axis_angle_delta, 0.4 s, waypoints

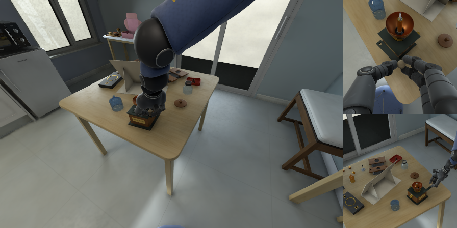R 583 84 163, 45 19 -87, 41 -91 1, 8, tips 0 -16 176, 15 16 178, -15 13 178. Base. Camera 138 -5 555, 74 -2 -67, -3 -100 0

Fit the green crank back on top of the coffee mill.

position: 5.3 -1.1 5.1; rotation: -0.39 0.18 -0.90 3.0; gripper: 0.0; thumb: 0.0 2.5 -1.3; index: 0.0 -2.0 -0.9; middle: 0.0 -2.0 -0.9
base: 0.0 0.0 0.0
